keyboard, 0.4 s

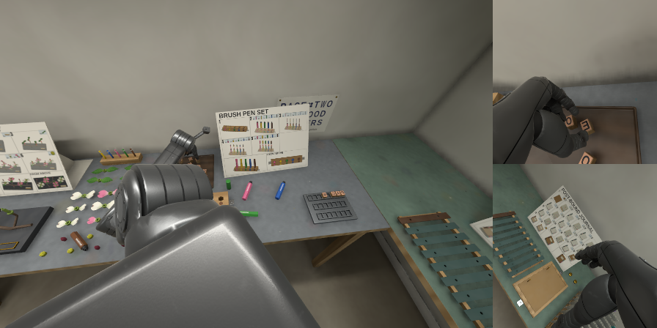R 604 190 -172, 0 100 0, 84 0 55, 96, tips 15 -12 123, 21 106 124, 4 106 125, -13 107 122, -28 104 102. L -252 614 603, 15 98 11, 59 0 -81, 15, tips 15 -26 124, 15 -68 125, 6 -44 74, -10 -40 66, -21 -39 59. Base. Head 57 48. Camera 671, 0 75 66, 100 0 0

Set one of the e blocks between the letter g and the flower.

L> d1 f2 w1 x1
